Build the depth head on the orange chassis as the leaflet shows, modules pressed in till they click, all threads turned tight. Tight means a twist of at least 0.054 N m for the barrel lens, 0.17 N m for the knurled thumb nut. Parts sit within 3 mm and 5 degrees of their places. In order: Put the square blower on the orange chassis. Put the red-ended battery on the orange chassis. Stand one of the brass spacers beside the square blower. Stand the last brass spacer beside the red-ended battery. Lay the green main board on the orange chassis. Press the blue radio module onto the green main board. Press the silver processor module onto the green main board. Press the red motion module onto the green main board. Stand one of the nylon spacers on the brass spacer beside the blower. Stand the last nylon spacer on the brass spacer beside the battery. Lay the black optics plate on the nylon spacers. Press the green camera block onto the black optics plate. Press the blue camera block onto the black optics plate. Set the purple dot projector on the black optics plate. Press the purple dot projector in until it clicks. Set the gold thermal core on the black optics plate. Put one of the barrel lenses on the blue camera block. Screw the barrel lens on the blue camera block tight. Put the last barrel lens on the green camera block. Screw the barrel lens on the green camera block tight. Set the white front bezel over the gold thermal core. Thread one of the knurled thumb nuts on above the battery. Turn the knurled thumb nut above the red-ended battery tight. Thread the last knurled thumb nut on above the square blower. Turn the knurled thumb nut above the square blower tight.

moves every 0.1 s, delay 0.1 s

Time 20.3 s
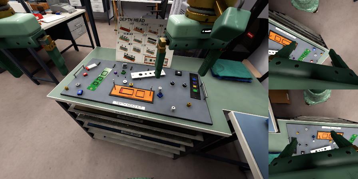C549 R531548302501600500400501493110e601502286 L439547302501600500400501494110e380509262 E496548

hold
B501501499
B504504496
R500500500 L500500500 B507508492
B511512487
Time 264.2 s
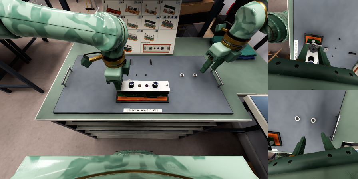C558 R584590329500600500595500532050e626531270 L486591309501600499497501600032e414522301 E500558

L500499499500459500500
L500499499500472500486
L500499500500495500500
L500499500500518500500
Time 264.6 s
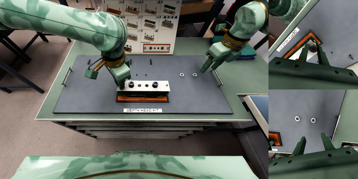C558 R584590329500600500595500532050e626531270 L486591309501600499441501581024e416516300 E500558

L500499500500537500500
L500499500500548499500
L500499499500552499490
L499499499500553500500
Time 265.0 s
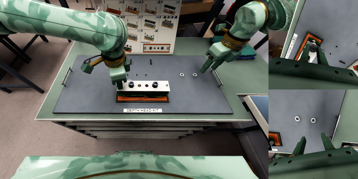C558 R584590329500600500595500532050e626530270 L486591309501600499484501599024e415520300 E500558

L499499500500553500500
L500499500500552500500
L500500500500552500500
L500500500500552499500
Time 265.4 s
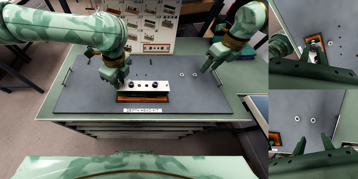C558 R584590329500600500595500532050e626530270 L486591309501600499560500580024e413528301 E500558

L500500500500552499500e498522500
L500500500500553499500
L500500500500553499500
L500500500500553499500
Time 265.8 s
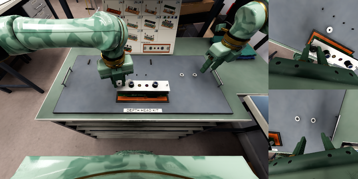C558 R584590329500600500595500532050e626531270 L486591309501600499599499515024e413537301 E500558

L500500500500553499500
L500500500500553499500
L501500500500553499500e503522498
L501500499500551499500
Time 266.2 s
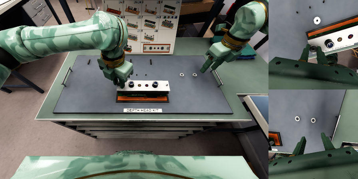C558 R584590329500600500595500532050e626531270 L486591309501600499580498440024e413544301 E500558

L501500499500542499500
L501500499500531499500
L501500500500517500500
hold
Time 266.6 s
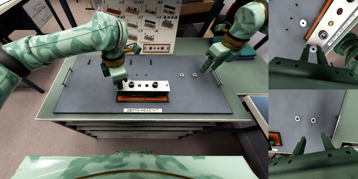C558 R584590329500600500595500532050e626531270 L486591309501600499529499404024e415551300 E500558

hold
L501500499500506499500
L501500499500513499500
L500500499500515500500
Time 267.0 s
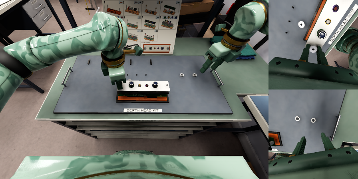C558 R584590329500600500595500532050e626531270 L486591309501600499521499402024e415552300 E500558

L500500499500514500500
L500500499500509500500
hold
hold
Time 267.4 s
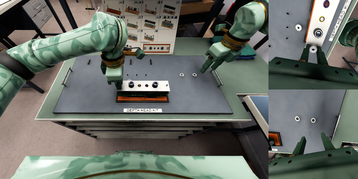C558 R584590329500600500595500532050e626531270 L486591309502600499503499400023e415554300 E500558

L500500499500508500500
L500500499500516500500
L500500499500519500500e503511498
L500501499499518500504
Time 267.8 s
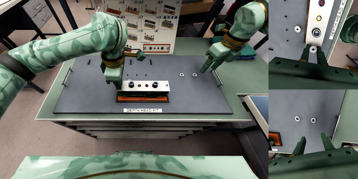C558 R584590329500600500595500532050e626531270 L486591309502600500490500401023e415555300 E500558

L500501499499512500500
hold
hold
hold
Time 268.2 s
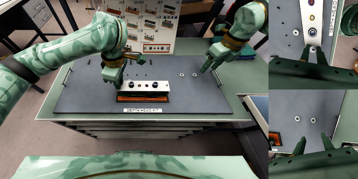C558 R584590329500600500595500532050e626531270 L486591309501600499473499404023e416557299 E500558

hold
L500501499500505500500
L500501499500510500500
L500501499500512500500
L500501499500511500500
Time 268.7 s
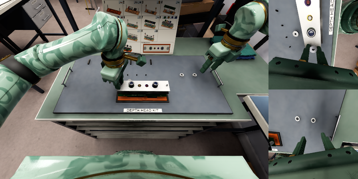C558 R584590329500600500595500532050e626531270 L486591309501600499465500406023e417558299 E500558

L500501499500507500500
hold
hold
L500501499500501500511
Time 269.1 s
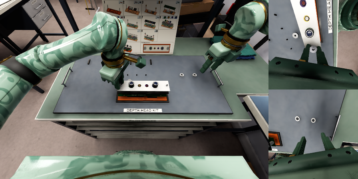C558 R584590329500600500595500532050e626531270 L486591309501600499458500409023e417559299 E500558

hold
hold
hold
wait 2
R490500499500493500489 L499486500
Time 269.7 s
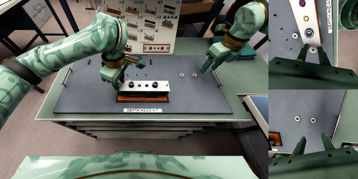C558 R584590329500600500595500532050e626531270 L486591309501600499457500410034e417559299 E500558

R479499499500484500500 L495474501500496500500
R468499499500475500500 L483477505500485500500
R461499499500469500500 L470487508500473500500
R457499498500466500500 L463494511500467500500
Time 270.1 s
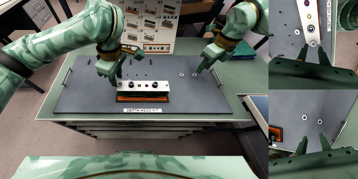C558 R576590329500600500585500552039e623530274 L483584310501600499467500406034e413551300 E500558

R456498498500465500500 L461498511500465500500
R456498499501465500500 L461500511500465500500e468494483
R456499499501466500500 L461500511500465501500e470495482
R457499499500466500500 L461500511500465501500
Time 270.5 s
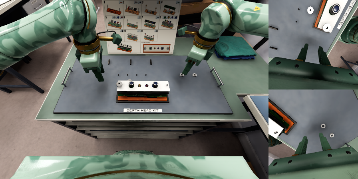C558 R557590328501600500547499588039e614528285 L466583315502600500518499402034e399546294 E500558

R457498499500466500500 L461500511500465501500
R457498499500466500500 L461503511500466500500
R456499498500466501500 L461505511500465500500
R456501498500466501500 L462507510500466501500
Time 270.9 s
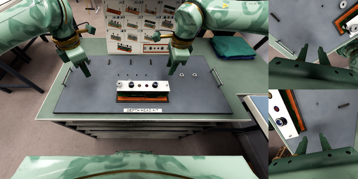C558 R538589328501600500497500600039e601525294 L449583320501600499565499424034e387544285 E500558

R457503499500465500500 L462507511501466501500
R458508499500467500500 L462507511501465501500
R458515499500467501500 L461507511500465501500
R459520499500468501500 L466506510500469501500
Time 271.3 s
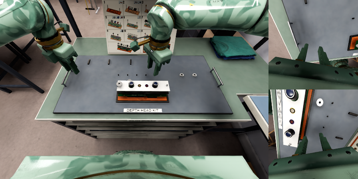C558 R519591328501600500448501585039e585525301 L433587325501600500595499467034e379543277 E500558

R460522499501468500500 L471506508501474500500
R464522498501471500500 L478504506501481500500
R468519499501475501500 L485502503500487501500
R477514500500481501500 L493501502500493501500
